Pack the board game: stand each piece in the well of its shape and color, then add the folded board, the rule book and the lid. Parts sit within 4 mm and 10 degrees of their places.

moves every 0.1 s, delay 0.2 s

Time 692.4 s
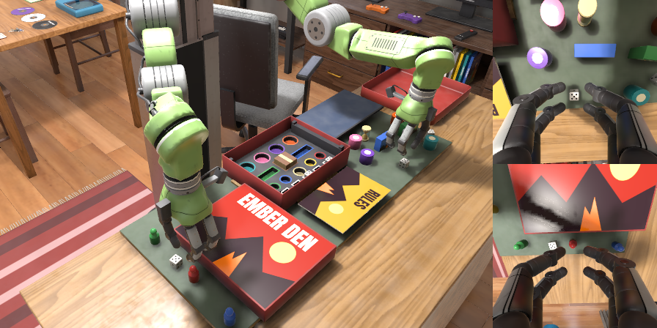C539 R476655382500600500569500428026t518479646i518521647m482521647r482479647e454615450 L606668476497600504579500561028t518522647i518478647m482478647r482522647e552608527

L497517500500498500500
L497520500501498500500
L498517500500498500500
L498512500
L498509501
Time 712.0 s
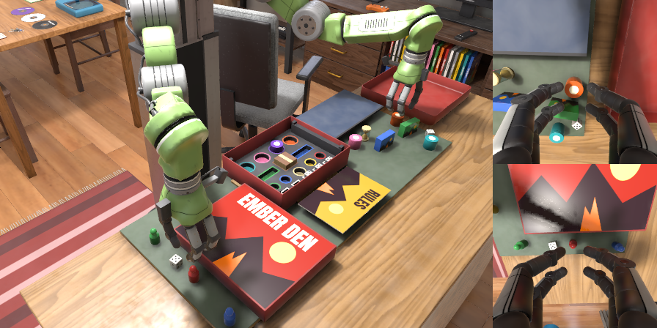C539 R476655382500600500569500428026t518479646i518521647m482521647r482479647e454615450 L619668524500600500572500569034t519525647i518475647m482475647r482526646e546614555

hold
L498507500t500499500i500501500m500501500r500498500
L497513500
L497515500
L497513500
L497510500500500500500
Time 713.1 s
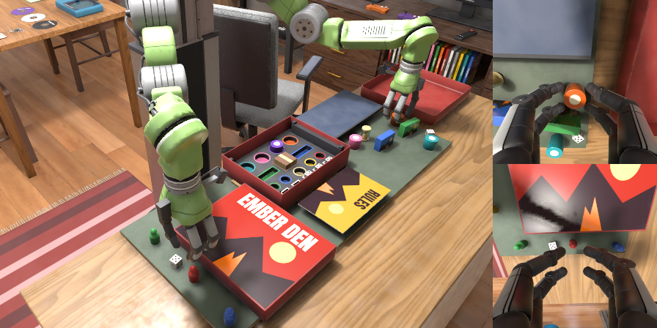C539 R476655382500600500569500428026t518479646i518521647m482521647r482479647e454615450 L618675525500600500572500569032t519524647i518476647m482476647r482524646e545617555

hold
Lt500495500i500506500m500505500r500495500
hold
Lt500495500i500506500m500505500
Li500502500m500502500
Lt500493497i500510496m500510497r500491497
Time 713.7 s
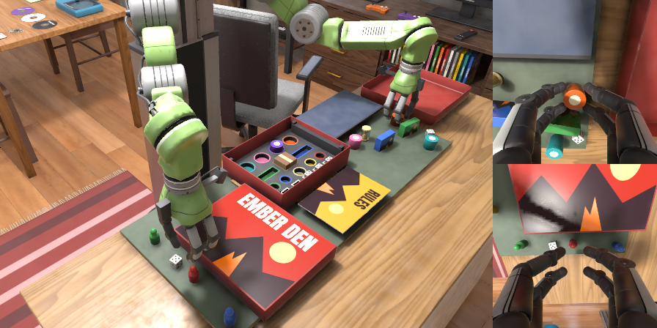C539 R476655382500600500569500428026t518479646i518521647m482521647r482479647e454615450 L618676525500600500572500569024t519520647i518480647m482479647r482520646e545617555

Lt500498500i500502500m500502500r500498500
Lt500496499i500507498m500506498r500494498
L498498499t500492498i500513496m500512496r500488496
L497492499500501500500t500488495i500518492m500517493r500482493
L495484497500502500500t499491496i500514494m500513495r500486495
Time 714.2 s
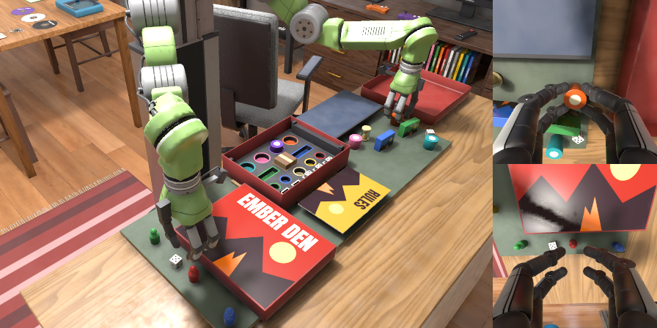C539 R476655382500600500569500428026t518479646i518521647m482521647r482479647e454615450 L618676525500600500572500569016t519516646i518484646m482483646r482517646e545617555

Re508503506 L488475492500507501500t499495498i500509496m500508497r500490497e506488500
L479468485499514502500t499499499i500505498m500504498r500495498e502486499
Re508502507 L467470479499521503500i500504498e497487499
L458475474499526503500t499499500i500503499m500503499r500496499
L452482473499529504500t499497499i500505498m500505498r500493498
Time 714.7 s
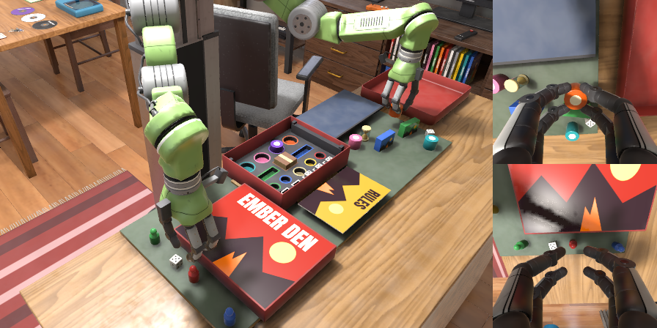C539 R476655382500600500569500428026t518479646i518521647m482521647r482479647e454615450 L613664520499600499581502558012t519515645i518487645m482485645r482516646e543614555

R500503497 L450486473499530504500t500494498i500509497m500509497r500490497
L447491475497531502500r500489496
L446493478495531500500m500508497r500491496
L444496481494530498500t499496499i500507498m500507498r500492497
L443497482494529498500t499497499i500506498m500506498
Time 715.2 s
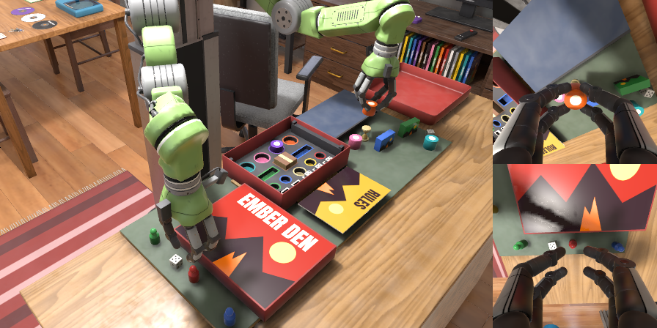C539 R476655381500600500569500428026t518479646i518521647m482521647r482479647e454614450 L587655507494600497599506508011t519514645i518487645m482486645r482516646e532610555

L442499484495529499500m500505498r500493498
L442500486497529500500t499498499i500505498m500504498r500494498
L442504488499528501500i500504498r500495498
L443507489500527502500m500503499
L447517491504525503500m500504499
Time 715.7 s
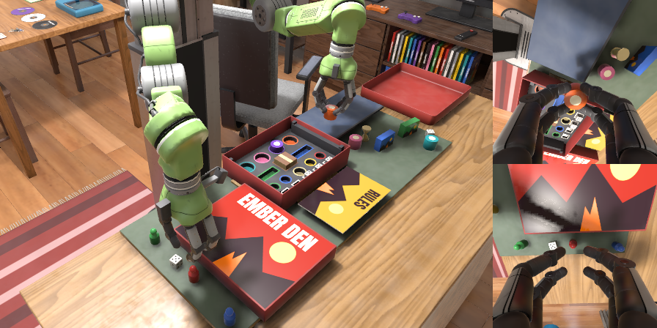C539 R476655382500600500569500428026t518479646i518521647m482521647r482479647e454614450 L558653499495599491590501457012t519515646i518487646m482485645r482516646e518612563

L454527492509521505500t500496499i500507498m500506498r500492498
L468533494513514506500t500495498i500508497m500508497r500491497
L484532496514507505500
L494522498510502503500r500492497
L497510499t499497499i500506498m500506498r500493498
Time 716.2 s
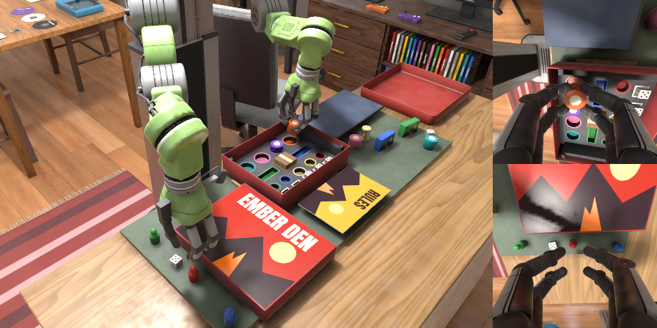C539 R476655382500600500569500428026t518479646i518521647m482521647r482479647e454614450 L535665496487599509569515429011t519514645i518487645m482485645r482516646e516613561

L498503500501500500500t499498499i500505498m500504499r500495498
L498501500500500500500t499499500i500503499m500503499r500496499
hold
hold
hold
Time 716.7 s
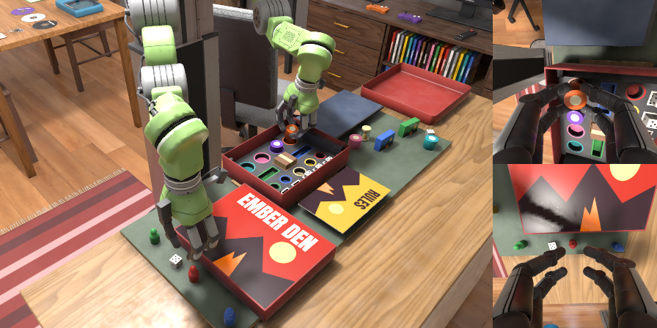C539 R476655382500600500569500428026t518479646i518521647m482521647r482479647e454615450 L535668497486598515568521430012t519515646i518487645m482485645r482517646e517612557

hold
L499502499t500499499i500503499m500502499
L500502498r500497499
Li500502500
Lt499498499i500504499m500504499r500495498
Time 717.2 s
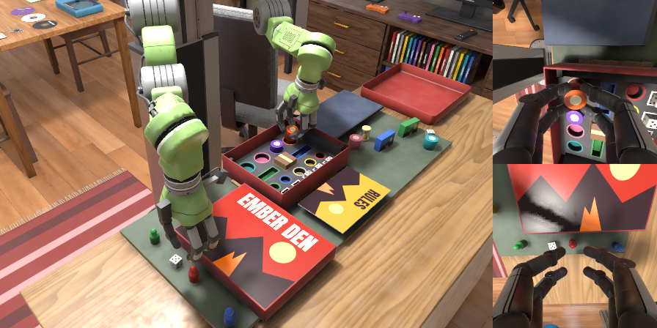C539 R476655381500600500569500428026t518479646i518521647m482521647r482479647e454614450 L535669496486598515568521430013t519515646i518487645m482485645r482517646e517613557

Lt499496499i500506498m500506498r500493497
Li500507497r500492497
L498503500r500493498
L498505501499500499500
L498506501498500499500
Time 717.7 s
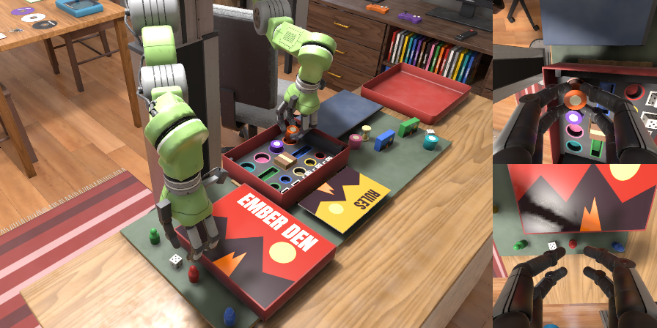C539 R476655382500600500569500428026t518479646i518521647m482521647r482479647e454614450 L535669496486598515568521430012t519515645i518487645m482485645r482516645e517613556

L499506501t500497499i500505498m500505498r500494498
L499505499t500498499i500504499m500504499
L500504498r500495498
L500504498
L499506499
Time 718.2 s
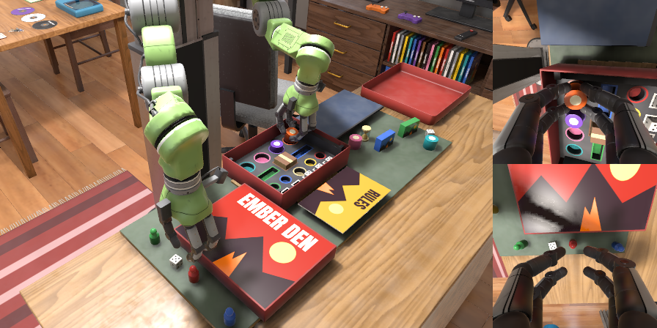C539 R476655382500600500569500428026t518479646i518521647m482521647r482479647e454614450 L535671496486598513568519429012t519515645i518487645m482485645r482516646e517614558

L499507499
L499507500
L499506500i500505498
hold
hold
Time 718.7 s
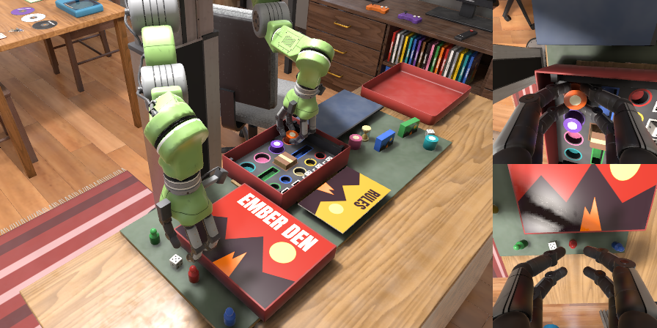C539 R476655382500600500569500428026t518479646i518521647m482521647r482479647e454614450 L535674497486598514568519429012t519515645i518486646m482485645r482516645e517615558

Lm500505498r500494498
Lt499497499
R497504496499499502500 Lt499499500i500504499m500504499r500496499
R492504493498499503500 L500501498t499503501i500498500m500498500r500501500
R490511493498500503500 Lt500509501i500491501m500492501r500507501
R491523494498500502500 Lt500510501i500489501m500491501r500509501
R494528496 L499502498t500508501i500489501m500491501r500509501
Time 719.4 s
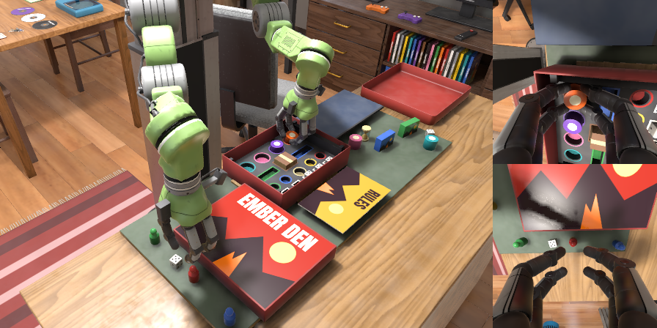C539 R474655381498600498570500428026t518479646i518521647m482521647r482479647e454615450 L535674497486598514568519429013t519515646i518486646m482484646r482516646e517616558

R496524497 Li500494500m500495500r500505500
R498517498 Lt500501500i500498500m500498500r500502500
R499511498
R499506498
hold
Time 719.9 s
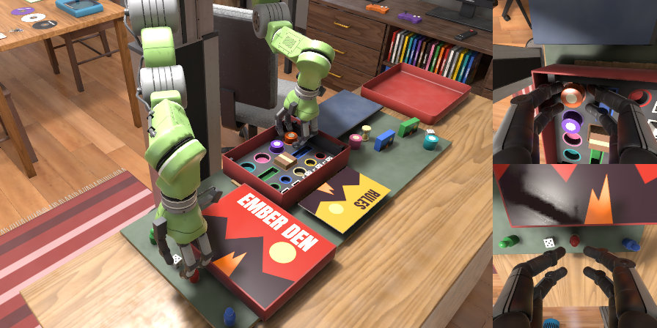C539 R472665379496600497569500428026t518479646i518521647m482521647r482479647e453616452 L535674496486598514568519429034t518525647i518475647m482475646r482526646e517616557

L498499500
L498496500m500499501
L498493500
L497490501
L501485501498500499500
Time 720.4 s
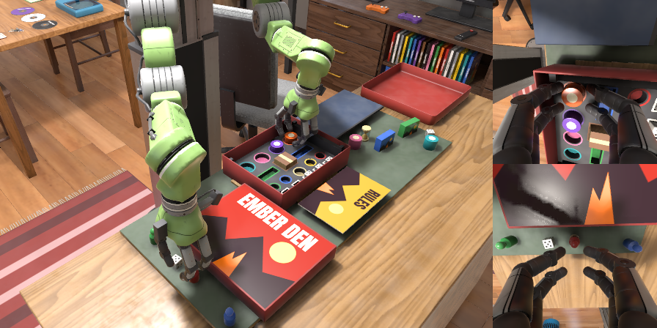C539 R472666379496600496569500428026t518479646i518521647m482521647r482479647e453616452 L535673496486598513568519429034t518525647i518475647m482475646r482526646e517615558

L508477500494500498500
L519474500491500496500
L533475500490500495500
L544481500493500495500
Re506505507 L549487499497500495500e511490497
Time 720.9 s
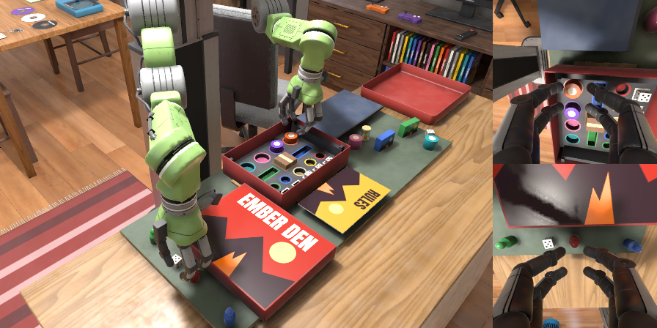C539 R472666379496600496569500428026t518479646i518521647m482521647r482479647e453616452 L539663497489599505569511428034t518525647i518475647m482474647r482526646e516613561

L550491498500500496500m500501499
L551494498502500497500
L552497498505500499500
L553498498507500502500
L553499498506500502500
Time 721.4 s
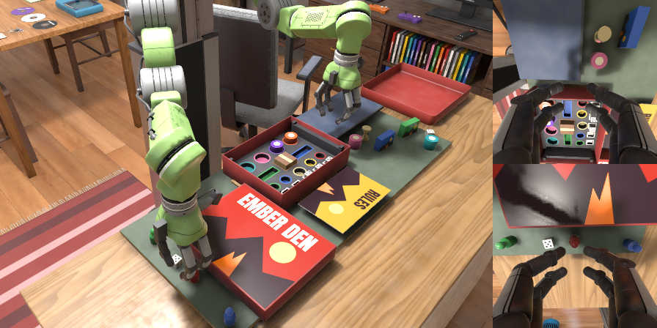C539 R472666379496600496569500428026t518479646i518521647m482521647r482479647e453617452 L565656496496600499569503428034t518525647i518475647m482475646r482526646e523608556

L552499499502500499500
L552500499499500497500
L551500499497500497500
L552499500497500497500
L552500500498500497500
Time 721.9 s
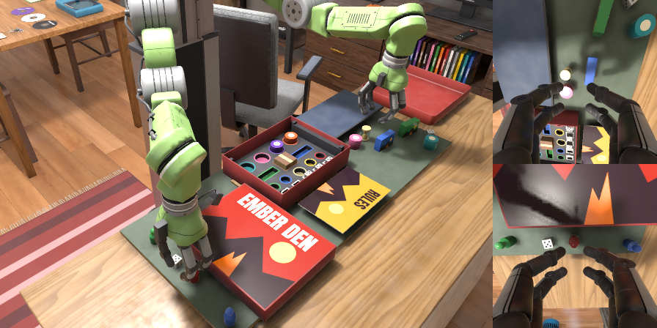C539 R472666379496600496570500428026t518479646i518521647m482521647r482479647e453617452 L594655495494600506569509428034t518525647i518475647m482475646r482526646e540601543

L552500499498500496500
L550500499497500496500
L544499499
L534499500498500497500
L521499500
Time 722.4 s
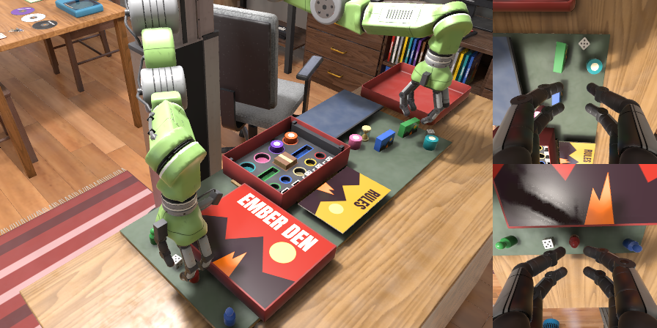C539 R472666379496600496569500428026t518479646i518521647m482521647r482479647e453617452 L622655495498600502569503427034t518525647i518475647m482475646r482526646e558595537

L509499500
L502499500
L498500500499500499500
hold
hold
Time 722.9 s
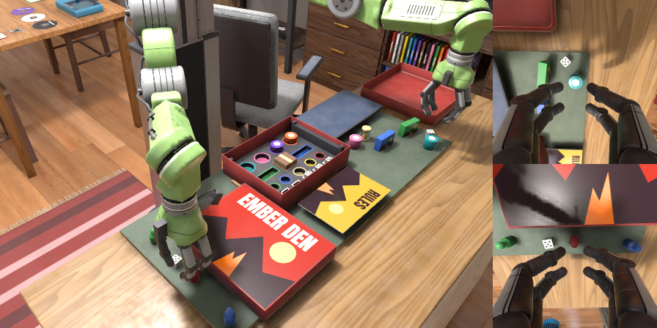C539 R472666379496600496570500428026t518479646i518521647m482521647r482479647e453617452 L634655495500600501569501427034t518525647i518475647m482475646r482526646e566590535

hold
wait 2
R499502499 L496499501
hold
L497499501
hold
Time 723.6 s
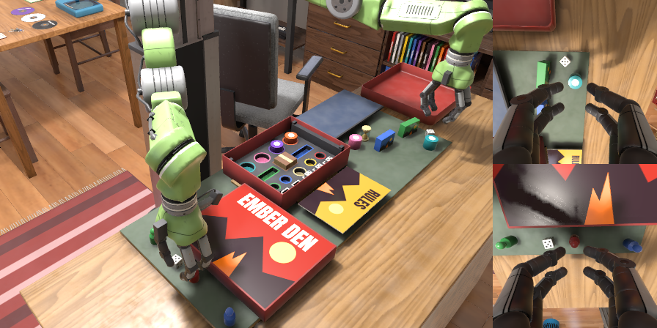C539 R472666379496600496570500428026t518479646i518521647m482521647r482479647e453617452 L634655495500600500569500427034t518525647i518475647m482475646r482526646e566591535

hold
R499509498
R499516498
R499518498
R500516498
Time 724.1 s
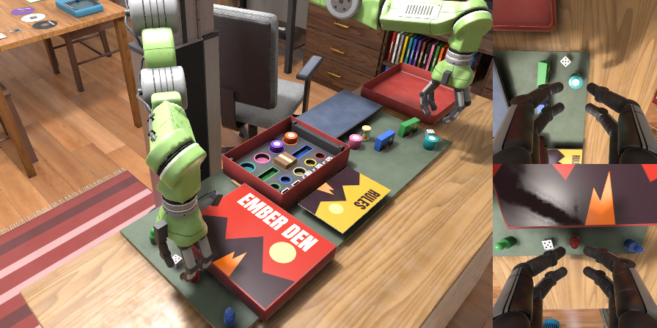C539 R472668380496600497570500428026t518479646i518521647m482521647r482479647e453617453 L634655495500600500569500427034t518525647i518475647m482475646r482526646e565591535

R500512498
R499509499
R499506499
R499505498
R499504498
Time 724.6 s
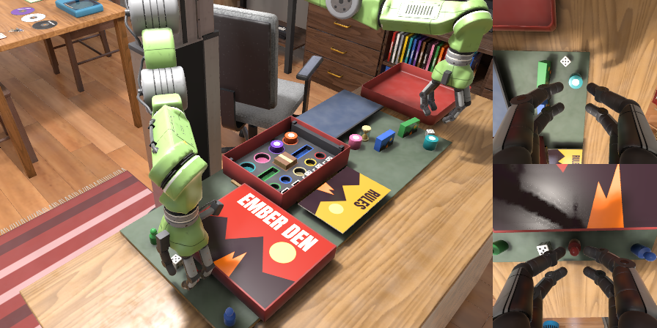C539 R472673380496600497569500428026t518479646i518521647m482521647r482479647e453617453 L634655495500600500569500427034t518525647i518475647m482475646r482526646e565591535

hold
hold
Rt500504500i500495500m500495500r500505500
hold
Rt500504500i500495500m500495500r500505500
Rt500504500i500496500m500495500r500504500
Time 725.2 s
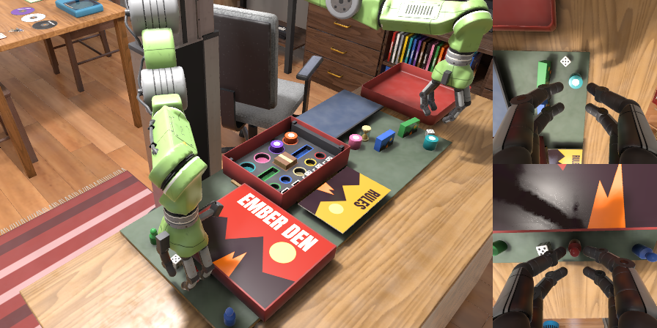C539 R472674380496600496569500428022t518481646i518519647m482519647r482481647e453617453 L634655495500600500569500427034t518525647i518475647m482475646r482526646e565591535

Rt500503499i500495498m500495498r500506498
Rt500511496i500483493m500484493r500517493
Rt500501500i500498499m500498499r500502499
R499501498t500506498i500492497m500493498r500507497
R500495498t500511496i500486494m500490496r500510496
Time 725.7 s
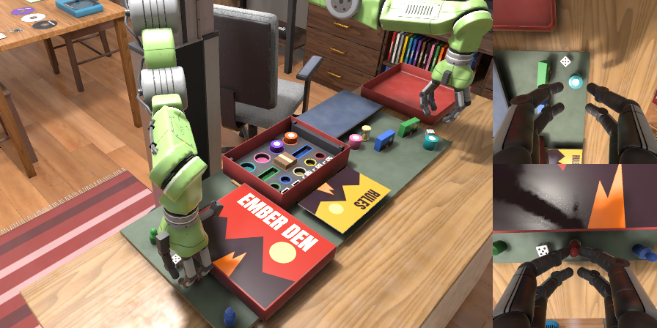C539 R472674380496600496569500428009t518486645i518512645m482508643r482493643e453617453 L634655495500600500569500427034t518525647i518475647m482475646r482526646e565591535

R500486499t500513495i500483493m500486494r500513494
R502474502t500511496i500484494m500489496r500511496
R506466507t500509497i500487495m500492497r500507497
R515465516500499501500t500507497i500490496m500495498r500505498
R524470527501498501500t500505498i500493497m500498499r500502499
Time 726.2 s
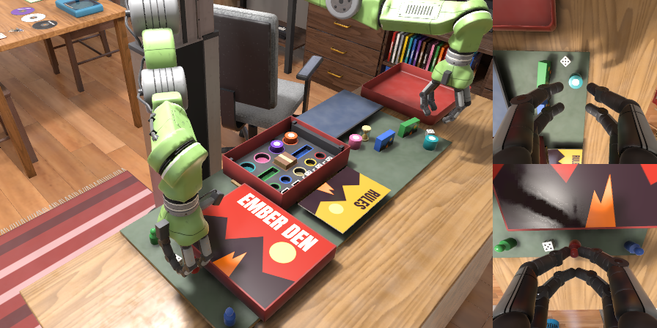C539 R473665381496600496570500428008t518488646i518511645m482506644r482495644e453617453 L634655495500600500569500427034t518525647i518475647m482475646r482526646e565591535

R530482535501497500500t500503498i500495498m500501500r500500501
R534494539501497500500t500502499i500497499m500502501r500498501
R535502542501497500500t500501500i500498500m500502501r500497501
R535504543501496500500m500502501
R535504544502496500500t500502499r500499500
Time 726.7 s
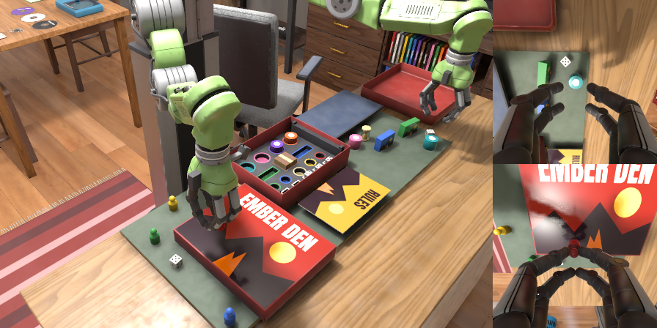C539 R487653398496600495573500431010t518486646i518512646m482508645r482493645e457621462 L634655495500600500569500427034t518525647i518475647m482475646r482526646e566591535

R535504543501497500500
R535505543501497499500t500502499r500499500
R535505543501496499500r500499501
R535505543501496500500t500503500i500496499m500499500r500501500
R535505543501497500500t500503499i500495498
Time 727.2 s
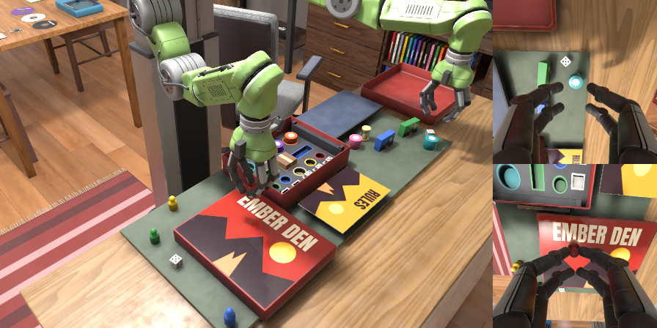C539 R507653421496600495577500436010t518486646i518513646m482509645r482491645e461621476 L634655495500600500569500427034t518525647i518475647m482475646r482526646e565591535

R534506543501497499500
R534507543501496499500t500502499i500496499
R534507543501496499500i500498499m500501500r500499500
R534508543501497500500t500501500m500502501r500498501
R534509543501497500500
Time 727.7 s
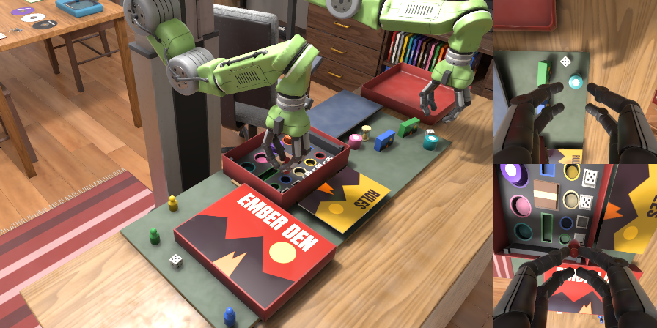C539 R526655445496600495581500441010t518486646i518512646m482508645r482492645e465622485 L634655495500600500569500427034t518525647i518475647m482475646r482526646e565591535

R534511542501496499500i500498500m500502501
R534514542i500499500
R531517540500497499500r500499500
R523519530500497499500m500501500
R515521519
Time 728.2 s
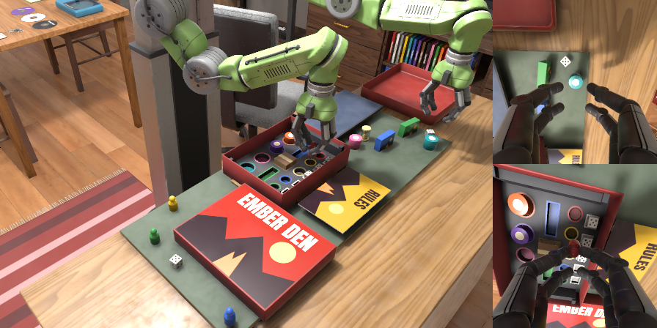C539 R545661467496600495584501446011t518486647i518513647m482511646r482490646e473624491 L634655495500600500569500427034t518525647i518475647m482475646r482526646e565591535

R507515509
R501507503
hold
hold
hold
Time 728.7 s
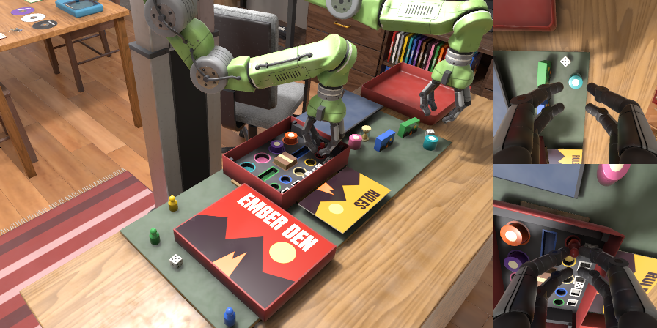C539 R551668475497600495585500448011t518486647i518513647m482511646r482489646e477625494 L634655495500600500569500427034t518525647i518475647m482475646r482526646e565591535

hold
R497502500501499498500
R496504501
R496508501
R497510501500500499500
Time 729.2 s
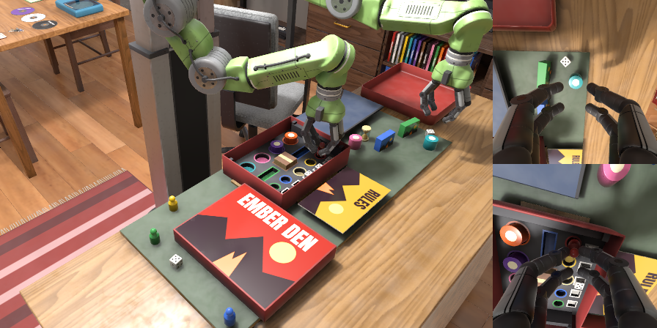C539 R551669475498600496586499448011t518486647i518513647m482511646r482489646e476625494 L634655495500600500569500428034t518525647i518475647m482475646r482526646e565591535

R498509500
R499506499
R498505499
hold
hold
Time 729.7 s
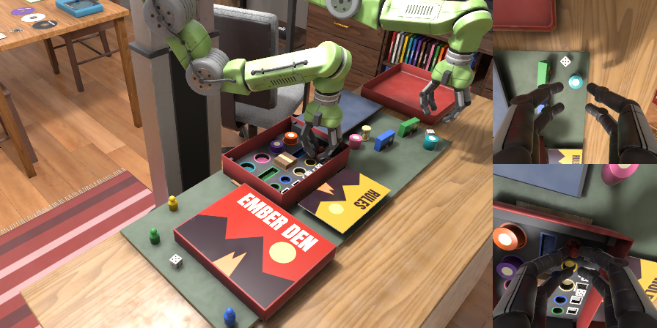C539 R551672476499600496586498448011t518486647i518513647m482511646r482489646e474626494 L634655495500600500569500427034t518525647i518475647m482475646r482526646e565591535

Rt500501500
hold
hold
hold
hold
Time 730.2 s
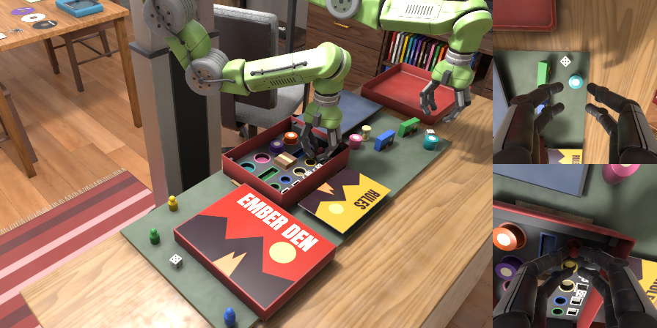C539 R551673476499600496586498448011t518486647i518513647m482511646r482489646e474627494 L634655495500600500569500427034t518525647i518475647m482475646r482526646e565591535

hold
R498500500
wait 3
Ri500499500
R498500499500499500500t500501500i500499500
Rt500499500i500501500m500501500r500499500
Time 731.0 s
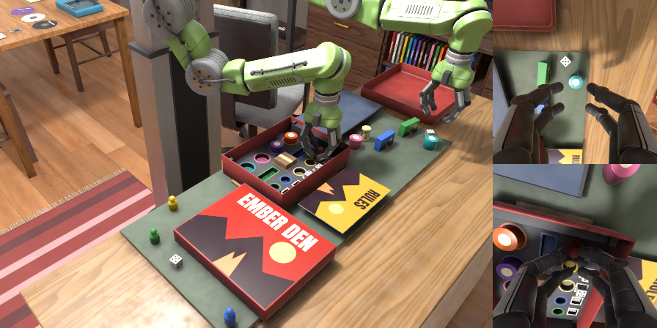C539 R551673476499600496586498448011t518486647i518513647m482511646r482489646e474627494 L634655495500600500569500427034t518525647i518475647m482475646r482526646e565591535

R498501499500500500500t500498500i500502500m500502500r500498500
Rt500497500i500503500m500503500r500497500
R498500499t500496500i500503500m500504500r500496500
R496494498t500493500i500508500m500509501r500491501
R494488494
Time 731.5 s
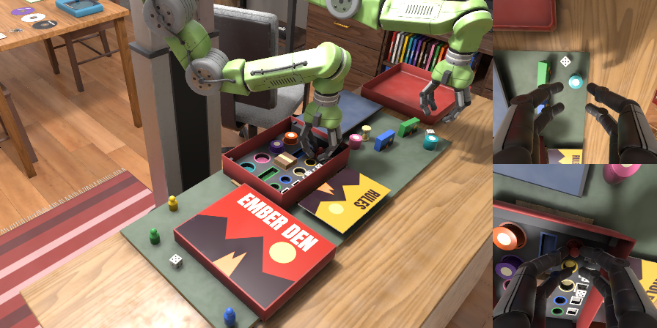C539 R551673476499600496586498449016t518484647i518515647m482513646r482487646e474627494 L634655495500600500569500427034t518525647i518475647m482475646r482526646e565591535

R487484485m500506500r500493500
R480482476i500502500
R471484467r500498500
R464488462500500501500m500501500
R459492461
